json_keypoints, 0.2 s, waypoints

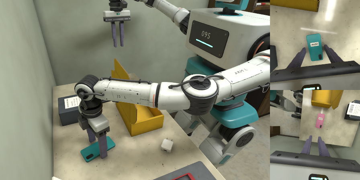R 410 -345 245, -1 9 -100, 100 6 0, 26. L 614 100 16, 0 0 -100, -33 95 0, 80. Base. Camera 627 540 540, -28 -79 -54, -95 33 1
{"right": {"points": [411.0, -355.7, 364.8, 387.6, -346.2, 245.3, 433.2, -343.7, 245.3]}, "left": {"points": [614.0, 100.5, 136.4, 597.5, 147.6, 16.4, 630.1, 53.2, 16.5]}, "base": [0.0, 0.0, 0.000]}

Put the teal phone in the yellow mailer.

{"right": {"points": [410.9, -355.6, 364.8, 387.5, -346.1, 245.3, 433.1, -343.6, 245.3]}, "left": {"points": [613.7, 100.4, 133.3, 597.5, 147.6, 13.2, 630.0, 53.2, 13.3]}, "base": [-0.1, 0.0, 0.000]}
